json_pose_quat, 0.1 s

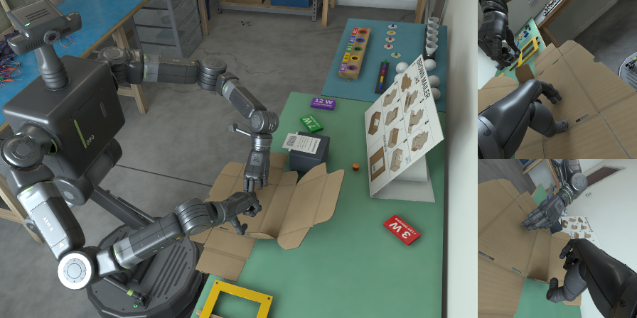R 596 -73 899, 47 17 -87, 15 95 26, 28, tips 16 17 107, 16 77 107, 6 43 74, -10 40 66, -21 39 60. L 535 107 817, 1 0 -100, -2 100 0, 45, tips 15 -17 124, 24 -77 125, 7 -77 125, -10 -40 66, -21 -39 60. Base. Camera 873 -703 1825, -30 64 -70, 94 34 -9
{"right": {"position": [0.596, -0.073, 0.899], "rotation": [0.231, 0.107, 0.960, 0.112], "gripper": 0.028, "thumb": [0.016, 0.017, 0.107], "index": [0.016, 0.077, 0.107], "middle": [0.006, 0.043, 0.074], "ring": [-0.010, 0.040, 0.066], "little": [-0.021, 0.039, 0.060]}, "left": {"position": [0.535, 0.107, 0.817], "rotation": [0.004, -0.012, 1.000, 0.000], "gripper": 0.045, "thumb": [0.015, -0.017, 0.124], "index": [0.024, -0.077, 0.125], "middle": [0.007, -0.077, 0.125], "ring": [-0.010, -0.040, 0.066], "little": [-0.021, -0.039, 0.060]}, "base": [0.000, 0.000, 0.000]}

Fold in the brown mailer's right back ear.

{"right": {"position": [0.563, -0.067, 0.918], "rotation": [0.227, 0.185, 0.947, 0.135], "thumb": [0.016, 0.016, 0.107]}, "left": {"position": [0.533, 0.109, 0.809], "rotation": [0.003, -0.011, 1.000, -0.001], "gripper": 0.046, "thumb": [0.014, -0.016, 0.125], "little": [-0.021, -0.040, 0.059]}}
